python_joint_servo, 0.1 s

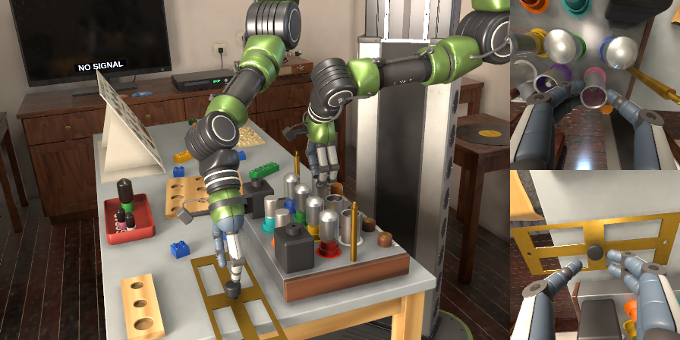R joints -7 20 50 38 -44 118, 600 -109 70, 0 0 -100, -67 -74 0, 36, tips 0 -27 145, 12 26 147, -12 26 146. L joints -44 -4 90 40 -86 89, 288 -77 128, 0 0 -100, -67 -74 0, 27, tips 0 23 145, 12 -21 146, -12 -22 145. Torso joints 824. Base. Camera 1225 349 570, -78 -50 -38, -52 85 -6
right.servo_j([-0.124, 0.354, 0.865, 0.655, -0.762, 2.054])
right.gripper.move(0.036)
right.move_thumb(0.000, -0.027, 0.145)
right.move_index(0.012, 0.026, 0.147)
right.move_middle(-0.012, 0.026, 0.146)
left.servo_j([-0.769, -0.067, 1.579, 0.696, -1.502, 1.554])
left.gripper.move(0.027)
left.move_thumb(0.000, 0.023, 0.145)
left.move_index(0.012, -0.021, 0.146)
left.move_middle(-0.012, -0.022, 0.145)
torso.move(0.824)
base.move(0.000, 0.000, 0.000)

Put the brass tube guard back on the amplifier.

right.servo_j([-0.124, 0.376, 0.803, 0.683, -0.730, 2.016])
right.gripper.move(0.037)
right.move_middle(-0.012, 0.027, 0.146)
left.servo_j([-0.769, -0.068, 1.576, 0.696, -1.499, 1.552])
left.gripper.move(0.012)
left.move_thumb(0.000, -0.010, 0.129)
left.move_index(0.012, 0.007, 0.132)
left.move_middle(-0.012, 0.005, 0.133)
